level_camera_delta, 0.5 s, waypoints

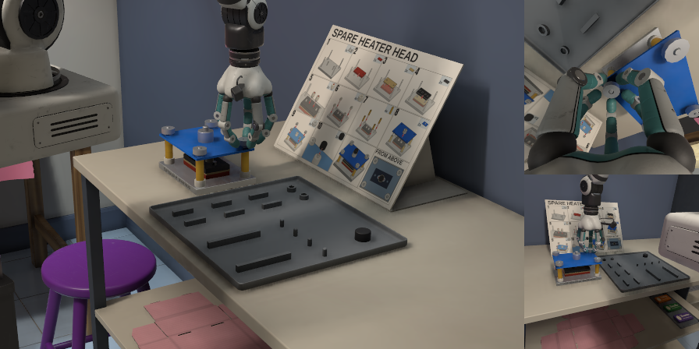R -30 549 1644, 0 100 0, -49 0 87, 35, tips 0 -25 147, 24 -8 146, 15 20 146, -15 21 147, -24 -8 147. Base. Camera 645, 0 36 93, 100 -1 0

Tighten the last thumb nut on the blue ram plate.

R500500500500377500499t500500500i499500500m500499500r500500500l500500500 B500500500
